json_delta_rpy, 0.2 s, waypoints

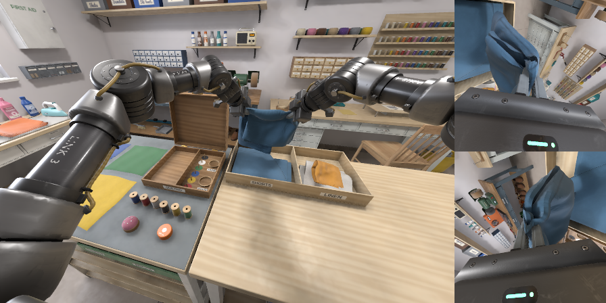R 817 -98 1174, 73 30 -62, -65 0 -76, 8. L 818 87 1175, 73 -30 -62, 65 0 76, 7. Base. Camera 137 20 1419, 80 19 -57, 23 -97 0

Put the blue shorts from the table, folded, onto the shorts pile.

{"right": {"position": {"x": 39.3, "y": -0.6, "z": -17.1}, "rotation": {"roll": -0.3, "pitch": -5.0, "yaw": -0.2}, "grip": 0.05}, "left": {"position": {"x": 39.1, "y": 0.2, "z": -16.1}, "rotation": {"roll": 0.0, "pitch": -5.1, "yaw": -0.1}, "grip": 0.04}, "base": {"forward": -0.2, "left": 0.0, "turn_left": 0.0}}
